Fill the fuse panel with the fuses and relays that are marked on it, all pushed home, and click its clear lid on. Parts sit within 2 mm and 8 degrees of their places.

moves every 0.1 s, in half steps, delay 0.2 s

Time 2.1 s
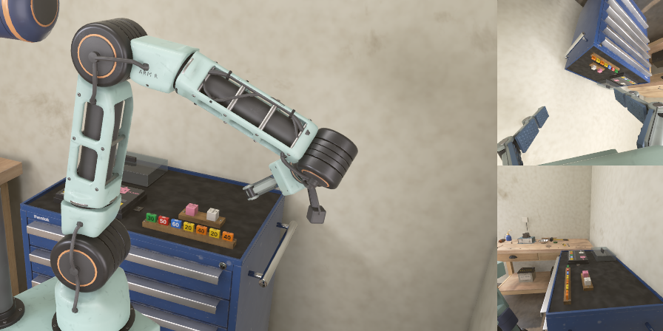C523 R526599478490549587415541467138e454538441

hold
B500502501
B500506505
B501511511
B501517517
B501522521
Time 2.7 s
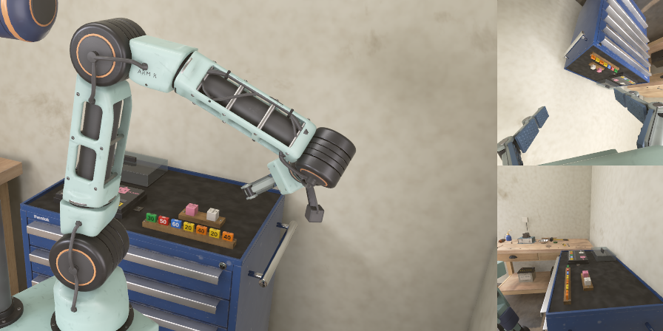C523 R525599479489548587415541466138e453538442

B501527525
B502530529
B502533532
B502535534
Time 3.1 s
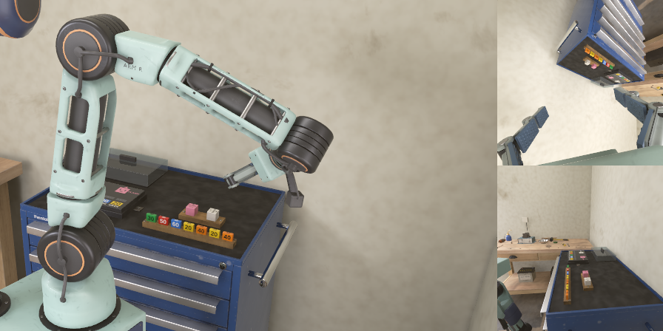C523 R514599491483548586418541460138e446538448

B501536535
B501536534
B502536534
B502533532
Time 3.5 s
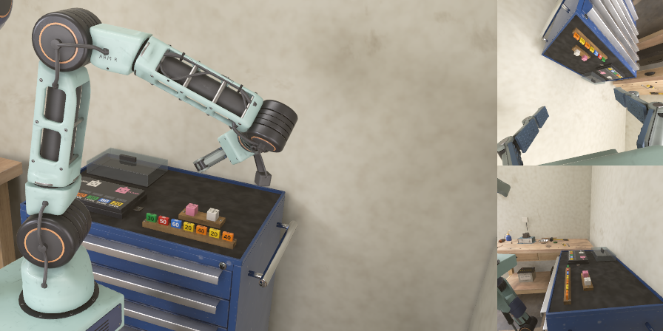C523 R496599509474549583422541452138e433538458

B501530529
B501527526
B501523522
B501518517
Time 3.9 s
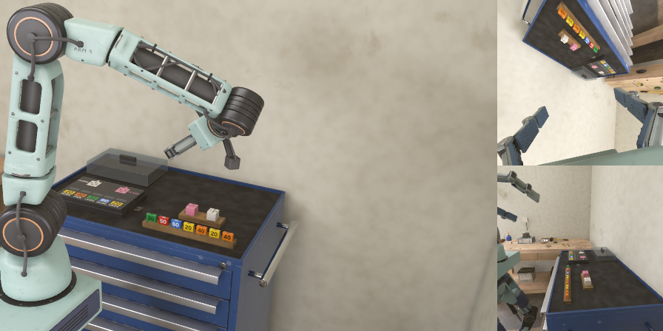C523 R478599523466549581427541445138e419538467

B501513512
B501507507
hold
hold
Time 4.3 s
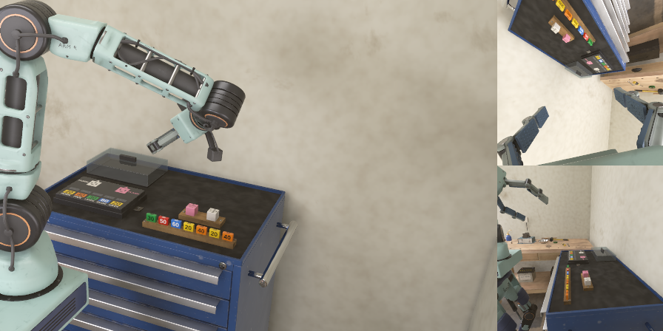C523 R468599529463549579430541442138e411538471

hold
hold
hold
hold
R500502500500498498500
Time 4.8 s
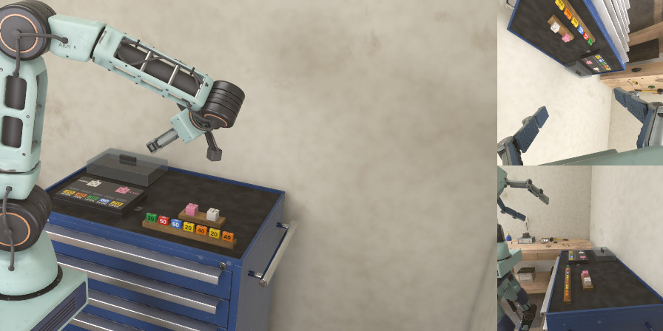C523 R468599529463549579430541442138e411538471

R502506502501494492500
R502512506503490488500
R503516508503486482500
R503520508503482478500
